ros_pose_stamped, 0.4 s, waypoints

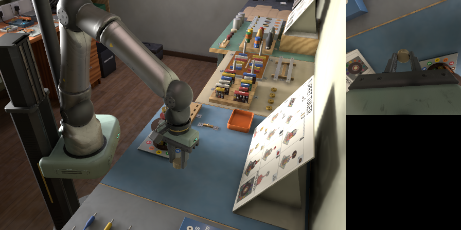R 412 -229 103, 1 0 -100, -84 54 -1, 31. Base. Camera 433 -862 703, -5 82 -57, 100 5 -1
pose: {position: {x: 0.4121, y: -0.2293, z: 0.1026}, orientation: {x: -0.480, y: 0.877, z: -0.003, w: 0.002}}
gripper: {position: 0.0307}
base: {forward: 0.0000, left: 0.0000, turn_left: 0.000}

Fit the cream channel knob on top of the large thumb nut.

pose: {position: {x: 0.3802, y: -0.0953, z: 0.1862}, orientation: {x: -0.480, y: 0.877, z: 0.000, w: 0.002}}
gripper: {position: 0.0167}
base: {forward: 0.0001, left: 0.0001, turn_left: 0.000}
